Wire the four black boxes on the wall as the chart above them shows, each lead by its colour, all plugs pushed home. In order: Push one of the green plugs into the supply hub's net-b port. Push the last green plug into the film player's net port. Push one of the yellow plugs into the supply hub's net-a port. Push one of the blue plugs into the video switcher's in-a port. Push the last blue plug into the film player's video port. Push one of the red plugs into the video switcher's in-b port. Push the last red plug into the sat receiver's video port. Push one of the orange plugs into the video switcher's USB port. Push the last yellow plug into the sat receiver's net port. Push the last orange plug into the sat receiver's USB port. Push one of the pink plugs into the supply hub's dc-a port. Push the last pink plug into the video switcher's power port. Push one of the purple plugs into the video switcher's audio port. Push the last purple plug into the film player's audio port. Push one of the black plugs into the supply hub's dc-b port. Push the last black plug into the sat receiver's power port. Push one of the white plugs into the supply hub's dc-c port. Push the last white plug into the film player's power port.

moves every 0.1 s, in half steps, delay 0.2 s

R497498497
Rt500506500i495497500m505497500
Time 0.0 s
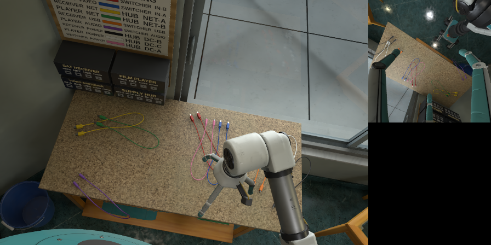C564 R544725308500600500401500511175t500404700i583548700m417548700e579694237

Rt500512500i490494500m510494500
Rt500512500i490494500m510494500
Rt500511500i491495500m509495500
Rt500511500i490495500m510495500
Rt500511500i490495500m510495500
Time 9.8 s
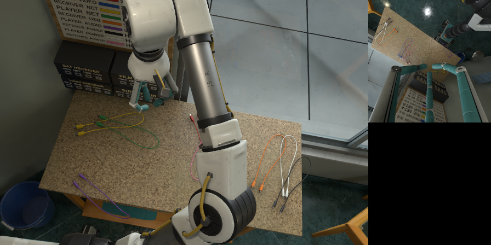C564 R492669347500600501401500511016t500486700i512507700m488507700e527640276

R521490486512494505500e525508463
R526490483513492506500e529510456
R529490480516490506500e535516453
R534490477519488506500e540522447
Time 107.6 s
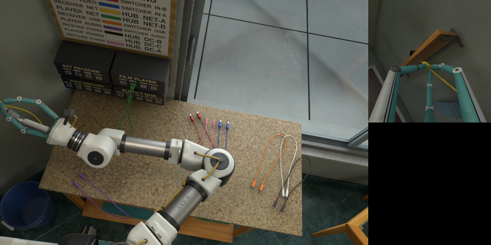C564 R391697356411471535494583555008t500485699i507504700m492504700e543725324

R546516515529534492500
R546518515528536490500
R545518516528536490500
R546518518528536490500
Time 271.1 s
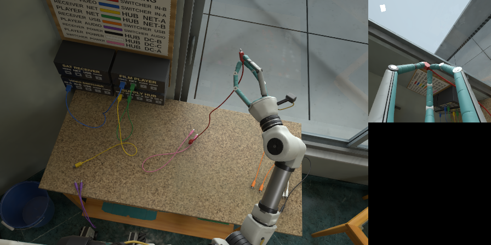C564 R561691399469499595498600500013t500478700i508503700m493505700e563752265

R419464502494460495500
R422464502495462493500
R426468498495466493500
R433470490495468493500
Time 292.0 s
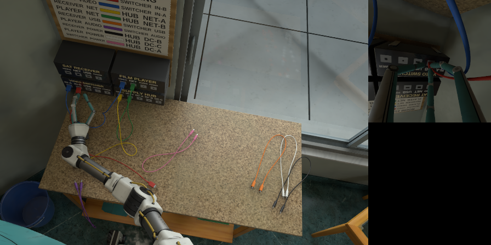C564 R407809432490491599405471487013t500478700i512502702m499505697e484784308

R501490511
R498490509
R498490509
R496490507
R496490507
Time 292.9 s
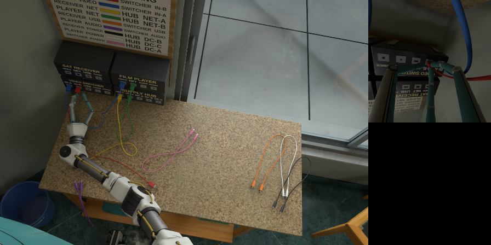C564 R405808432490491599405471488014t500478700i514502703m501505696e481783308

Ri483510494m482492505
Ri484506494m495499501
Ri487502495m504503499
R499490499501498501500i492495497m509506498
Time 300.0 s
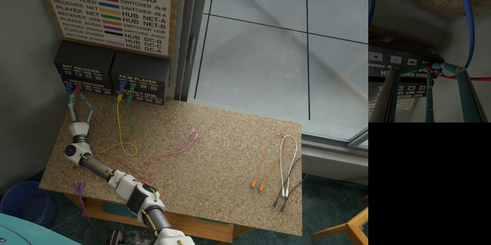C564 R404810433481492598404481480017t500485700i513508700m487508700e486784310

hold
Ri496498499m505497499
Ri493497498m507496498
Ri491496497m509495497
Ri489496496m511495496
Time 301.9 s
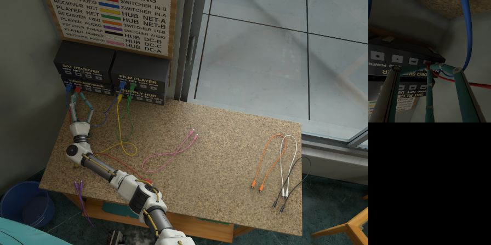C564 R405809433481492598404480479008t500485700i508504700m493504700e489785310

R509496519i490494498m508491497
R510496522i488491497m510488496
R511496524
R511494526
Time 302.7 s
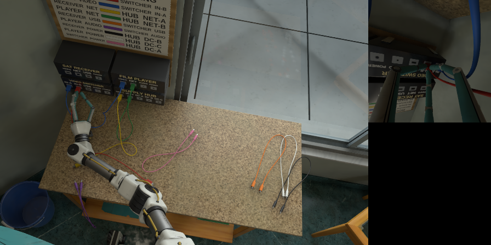C564 R405810434479492598404481478008t500485700i506503699m490503700e489784311

Ri497498499m522498494
Ri494497498m522496493
hold
hold
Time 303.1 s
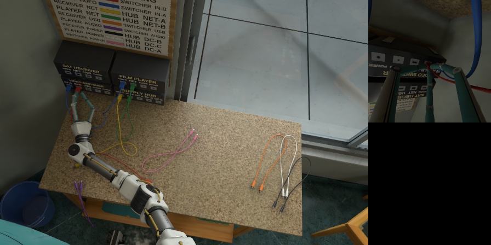C564 R405809434479492597404480478009t500485700i509504701m494504701e489785310

R500502508
R501502511
R502502513499502499500
R504502517
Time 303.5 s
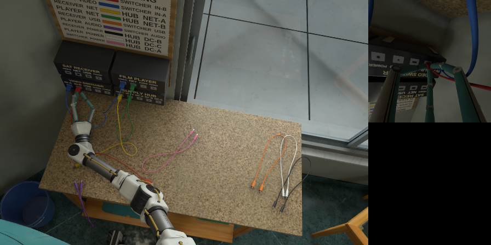C564 R405809433479492597404480478008t500485700i510503701m495504700e489785310

R505502521i493500498m499499499
R507500525i489500497m498498498
R507500528i485500496m498496498
R506496529500504500500i486498497m503493498
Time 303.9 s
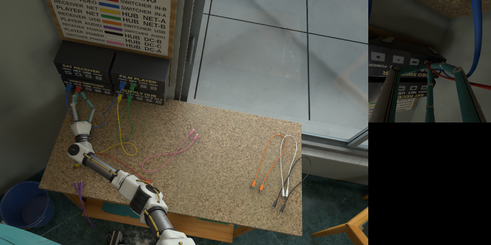C564 R405810434479492597404480478009t500485700i510503700m495505700e489784310

R499498499500502500500i488495499m510490498
Ri491494501m512491499
hold
Ri505500500m513499498
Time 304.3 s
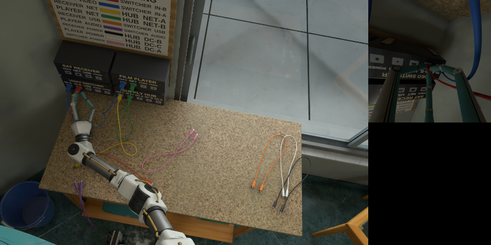C564 R405810434479492598404480478010t500485700i503504698m487505700e488784310

Ri507501498m519500495
Ri510503498m524501493
Ri506502497m525499491
R499502504499502499500i498502498m523497492
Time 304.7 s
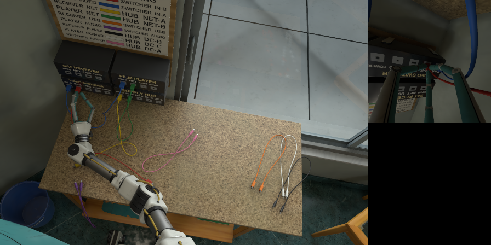C564 R405810434480492598404480478009t500485700i507503700m491504701e489785310

R497502506i488501499m518495493
R499504507499502499500
R501502511m494496502
R502500515m491494502
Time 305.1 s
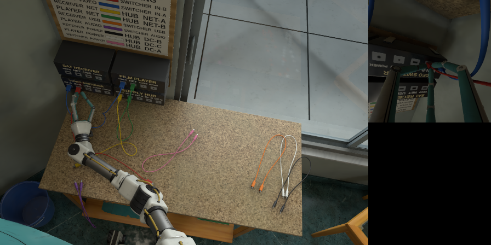C564 R406809434480492598404480479011t500485700i515504699m499506698e489784310

R504498520m490492502
R507496522500504500500m495490501
R510496525m501490500
R500500500500500500500m507489499
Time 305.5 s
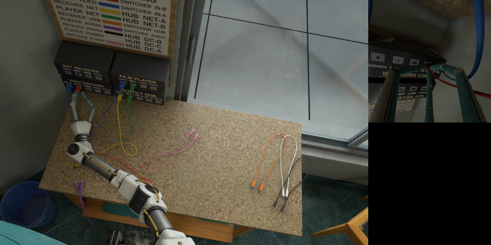C564 R405810434480493598404481479010t500485700i506505698m489505700e488784310

R500500500500500500500
Rm508500499
Ri495500500m512502497
Ri493500500m516503494
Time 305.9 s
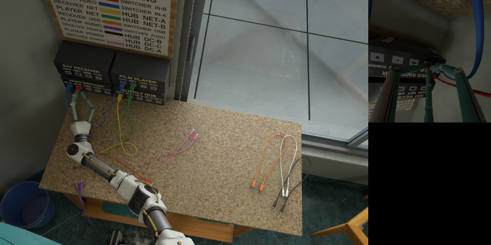C564 R405810434480492598404481479009t500485700i505504698m489502701e488784310

R502500504m519501493
Rm522500492
Rm525498491
R499498504499502499500i508502500m496502499
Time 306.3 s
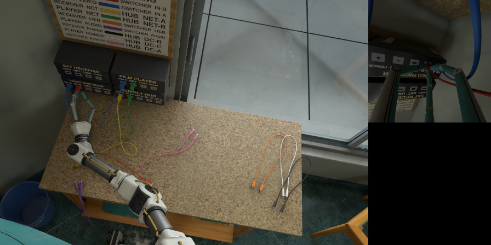C564 R405810434480492598404480479010t500485700i506506699m490505700e488785310

R499498501i509502500m495502499
R496498499i509502500m494503499
R495498490501502499500i503501500m495502500
R496498483i499500500m498501500
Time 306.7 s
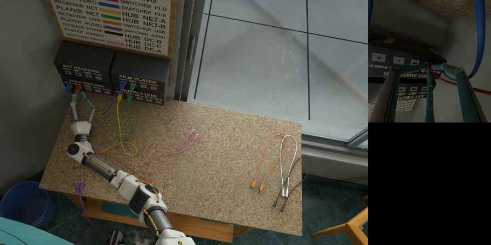C564 R406810434481493598404481480014t500485700i511507700m489507699e488785310

R500498476m501499500
R504498469i498499500
R507498460
R509498451
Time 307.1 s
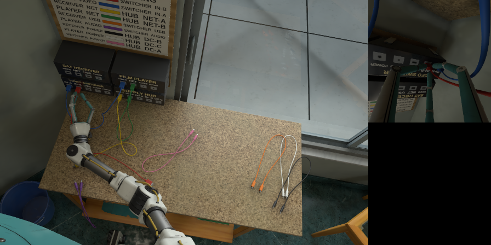C564 R405810432482493598404481481019t500485700i514508700m485508699e488786309

R510496447
R512496448
R509496457e530522484
R508498467e522514490
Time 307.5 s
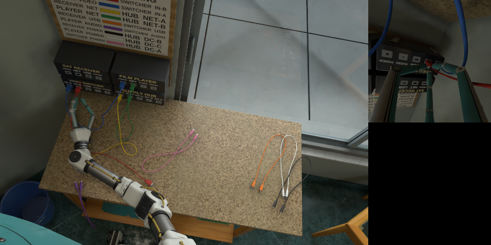C564 R407810425482493598404481481017t500485700i513507700m487507699e494792305

hold
hold
hold
R497498497
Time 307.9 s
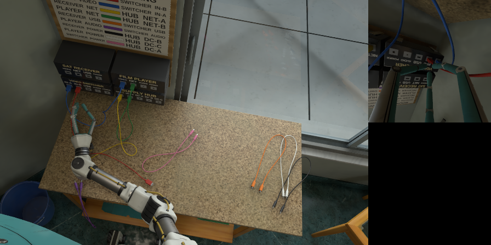C564 R409810419482493598404481481017t500485700i513507700m487507699e499795302

hold
hold
hold
hold
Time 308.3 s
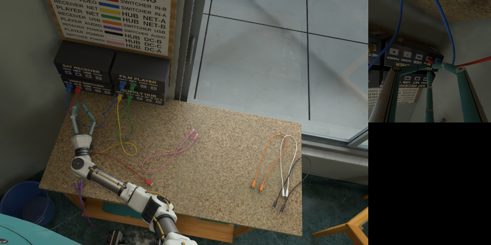C564 R409810419482492598404481481017t500485700i513507700m487507699e499795302

hold
hold
R496498499
hold
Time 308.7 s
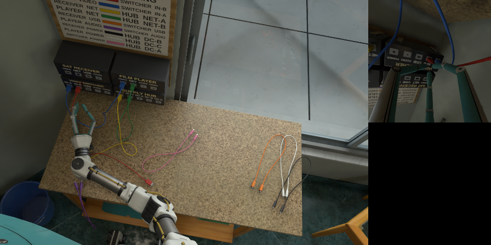C564 R409810419482492598404481481017t500485700i513507700m487507699e499795302

hold
hold
hold
hold
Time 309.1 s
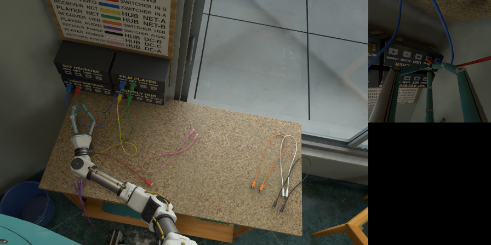C564 R408810419482492598404481481017t500485700i513507700m487507699e499795302

hold
hold
R501496484
R504494469
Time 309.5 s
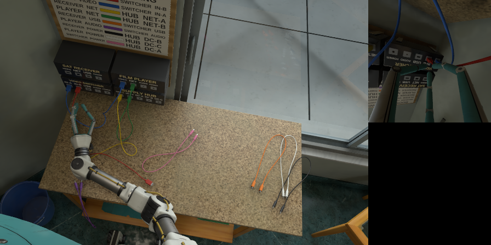C564 R408810419482492598404481481017t500485700i513507700m487507699e499795302

R509492446
R512488430e546520485
R520484418501498501500e570504507
R531480415501494501500e591490528
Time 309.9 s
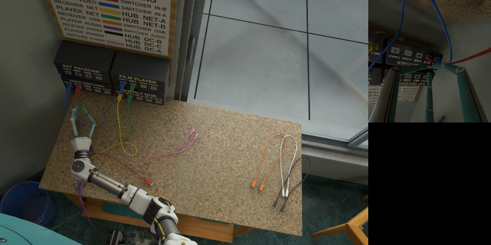C564 R409809414482493598404481481017t500485700i513507700m487507699e501797300

R553478415500488500500e618480537
R571474419500484500500e639474532
R587468422500480500500e654466524
R596464425501476501500e661446525
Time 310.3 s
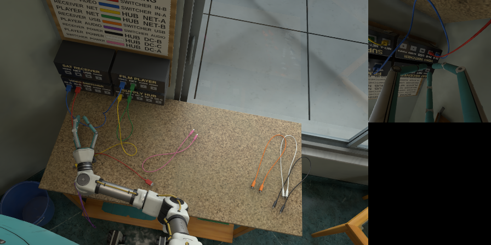C564 R414806400478493597405481477017t500485700i513507700m487507699e516797303

R601462427503474500500e663438514
R603462429503474500500
R599464430501476499500
R590464433500476500500
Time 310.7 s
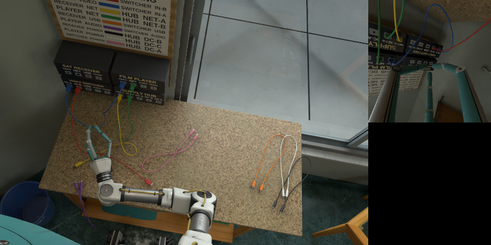C564 R430801387465493594409481465017t500485700i513507700m487507699e544789307

R571470446500480500500
R552476461501486501500
R527488476
hold
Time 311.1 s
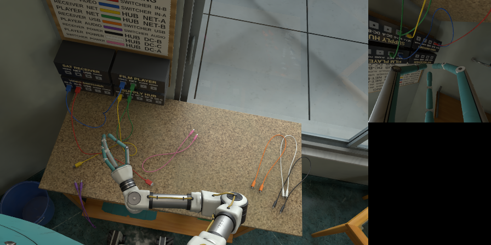C564 R446795375452493588414481452017t500485700i513507700m487507699e569779303

hold
R497498500
hold
B500501500
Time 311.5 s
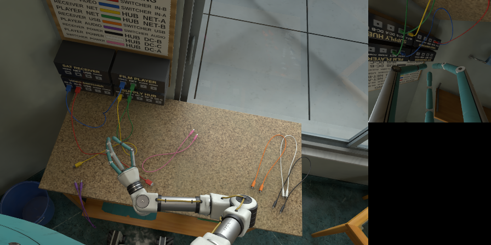C564 R449794372450492586416481449017t500485700i513507700m487507699e574777300

R499498499 B500508500
B500521500
B501537500
B501549500
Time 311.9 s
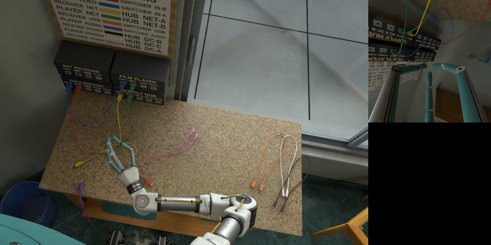C564 R449794372450492586416480449017t500485700i513507700m487507699e572777300

B501557500
B501559500
B501556500
B501548500
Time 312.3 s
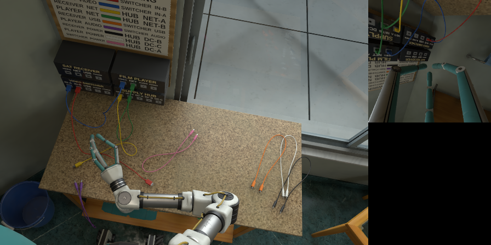C564 R429794375450492586416481449017t500485700i513507700m487507699e551777304

B501537500
B501523500
hold
hold
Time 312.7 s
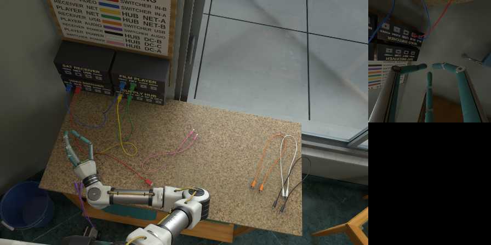C564 R406794378450493586416481449017t500485700i513507700m487507699e532777306

hold
hold
hold
hold
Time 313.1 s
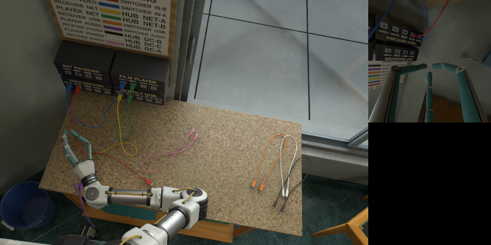C564 R407794378450492586416480449017t500485700i513507700m487507699e532776305

hold
hold
hold
hold
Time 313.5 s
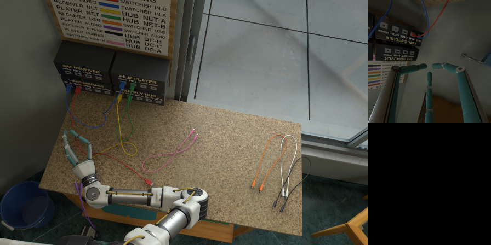C564 R406794378450492586416481449017t500485700i513507700m487507699e530777306

R497496500506496500500
R497494503510490501500
R497490506518482501500
R500486508524476500500
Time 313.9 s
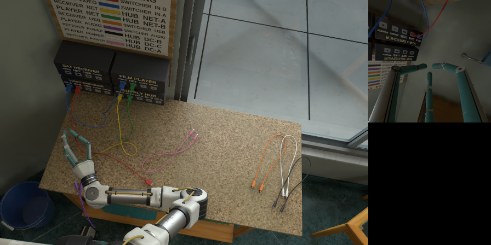C564 R406794378449492586416481449017t500485700i513507700m487507699e530777306

R499484510530472500500
R499484510533470500500
R498484509534468498500
R496482507532468497500
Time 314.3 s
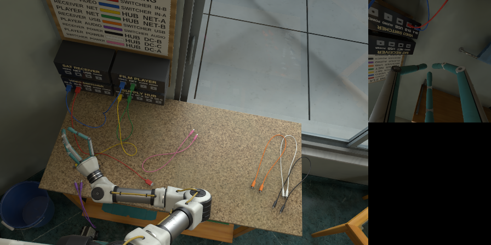C564 R405791380439480577424488437017t500485700i513507700m487507699e533775304

R495480506532468491500
R494478503532470489500
R493476502533472487500
R493476502533472484500e501452544
